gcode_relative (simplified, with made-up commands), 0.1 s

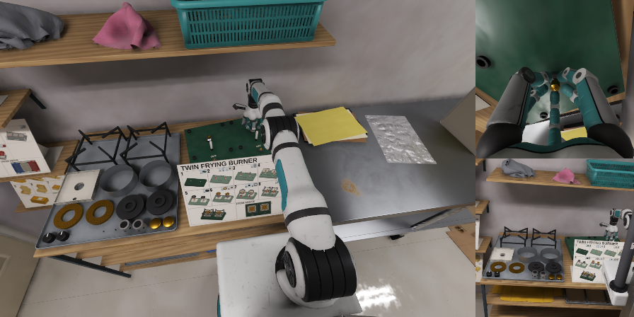R 808 -16 93, -1 0 -100, 23 -97 0, 26, tips 0 -21 147, 19 -7 147, 12 17 146, -12 17 146, -20 -6 147. Base. Camera 17 177 896, 59 -8 -81, -14 -99 0

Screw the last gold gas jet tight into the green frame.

G91 G1 X0.0 Y0.0 Z0.0 A-0.1 B0.0 C11.1 S25.4
